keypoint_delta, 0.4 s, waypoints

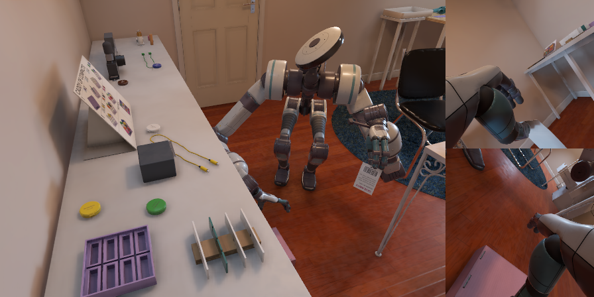R 229 1214 1123, 8 95 -29, 96 0 27, 119, tips 21 -45 130, 30 160 130, 6 160 131. L 566 694 894, -14 77 -62, 18 64 75, 42, tips 22 -27 153, 30 -90 154, 6 -90 154. Base. Camera 1448, -1 56 83, 100 2 0

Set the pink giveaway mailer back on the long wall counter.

R487556508504497493499500508t500500500m500500500 L500500500501503503499498496t500501500i500500500m500500500 B500500500
